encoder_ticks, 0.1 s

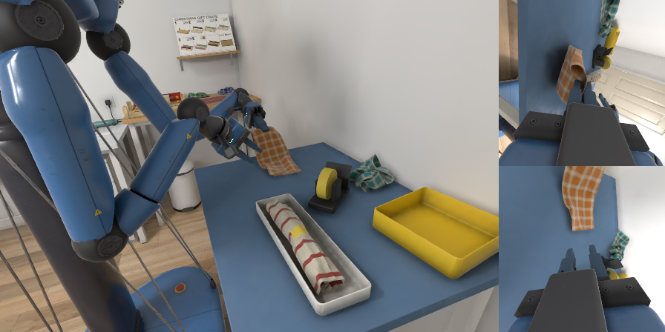R joints -33 -10 141 -7 -85 -68, 426 -19 117, 66 29 -70, 72 4 69, 29. L joints 24 17 96 68 -111 17, 531 203 108, 18 -87 -46, 10 -45 89, 8. Torso joints 573. Base. Camera 275 -688 397, 18 89 -42, 97 -24 -10
1667,1935,3649,1969,1078,1277,29,2319,2241,3143,2820,791,2238,8,573,0,0,2048

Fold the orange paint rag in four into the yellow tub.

1667,1934,3649,1969,1078,1277,29,2304,2245,3201,2788,786,2294,5,573,0,0,2048
